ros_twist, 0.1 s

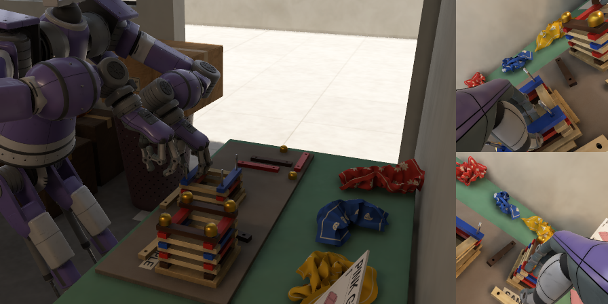R 427 -174 187, 0 0 -100, 100 0 0, 28, tips 15 25 124, 23 68 126, 6 69 126, -10 40 66. L 415 15 90, 0 1 -100, -100 0 0, 19, tips 15 -30 124, 24 -64 125, 7 -64 125, -10 -43 56. Base. Camera 922 -1007 634, -34 85 -39, 93 37 1

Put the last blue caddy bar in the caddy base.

right_twist: {linear: {x: 0.000, y: 0.000, z: 0.000}, angular: {x: 0.00, y: 0.00, z: 0.00}}
right_gripper: {position: 0.028}
right_thumb: {thumb_x: 0.000, thumb_y: 0.000, thumb_z: 0.000}
right_index: {index_x: 0.000, index_y: 0.000, index_z: 0.000}
right_middle: {middle_x: 0.000, middle_y: 0.000, middle_z: 0.000}
right_ring: {ring_x: 0.000, ring_y: 0.000, ring_z: 0.000}
left_twist: {linear: {x: -0.034, y: -0.010, z: 0.086}, angular: {x: 0.06, y: 0.01, z: -0.04}}
left_gripper: {position: 0.022}
left_thumb: {thumb_x: 0.000, thumb_y: 0.000, thumb_z: 0.000}
left_index: {index_x: 0.000, index_y: 0.000, index_z: 0.000}
left_middle: {middle_x: 0.000, middle_y: 0.000, middle_z: 0.000}
left_ring: {ring_x: 0.000, ring_y: 0.000, ring_z: 0.000}
cmd_vel: {linear: {x: 0.000, y: 0.000}, angular: {z: 0.00}}
